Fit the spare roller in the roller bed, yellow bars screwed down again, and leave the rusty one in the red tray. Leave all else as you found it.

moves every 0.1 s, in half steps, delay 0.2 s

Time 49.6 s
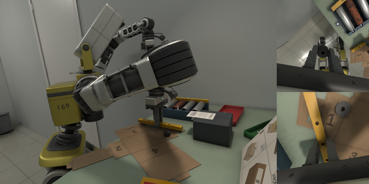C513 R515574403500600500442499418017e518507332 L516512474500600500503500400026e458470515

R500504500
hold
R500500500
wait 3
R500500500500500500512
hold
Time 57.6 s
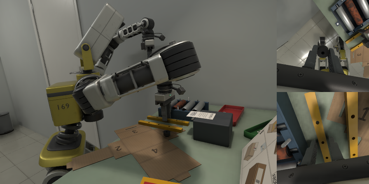C513 R526572417500600500442500418029e525505346 L516512474500600500503500400026e458470515

R533444541508568503500
R538468547508582503500
R540486550508588503503e503480540
R542496550508590501500e502480542
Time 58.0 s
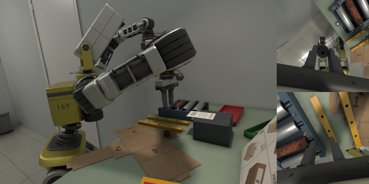C513 R531557424500600504416502446032e523497351 L516512474500600500503500400026e458470515

R544500552510588501500e502486542
R544504552510588501500
R540506548508586501500
R537512541508578501500
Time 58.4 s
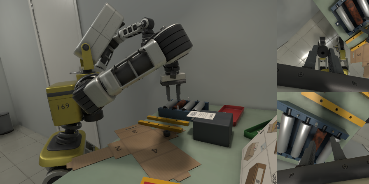C513 R540556435503600509400502509035e524494361 L516512474500600500503500400026e458471515

R528516530506558501503
R515514517504530500500
R506510504502510498500
R502504500
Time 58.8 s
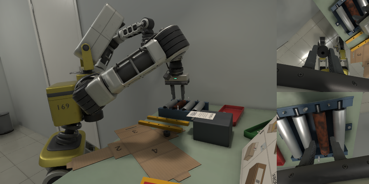C513 R547558442507599511416500554038e524494367 L516512474500600500503500400026e458471515

hold
hold
hold
hold
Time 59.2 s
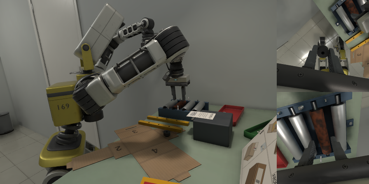C513 R548559443508599512418500558038e524494368 L516512474500600500503500400026e458471515

R500512500
R498524500
R500534500
R500536500
R500532500
R500524500
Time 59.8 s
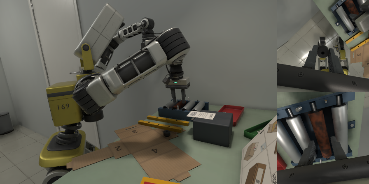C513 R548565443508599512418500558038e526497368 L516512474500600500503500400026e458471515

R500514500
R500508500
hold
hold
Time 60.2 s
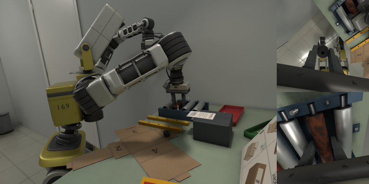C513 R548569443508599512418500558038e526498368 L516512474500600500503500400026e458471515

R500500500500500500484
hold
hold
hold
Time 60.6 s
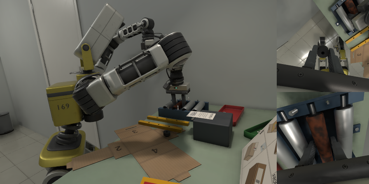C513 R548569443508599512418500558030e526498368 L516512474500600500503500400026e458471515

R500500500500500500492
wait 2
R500486500
R500472500e492482501
R500458500
R502452498
R519450490
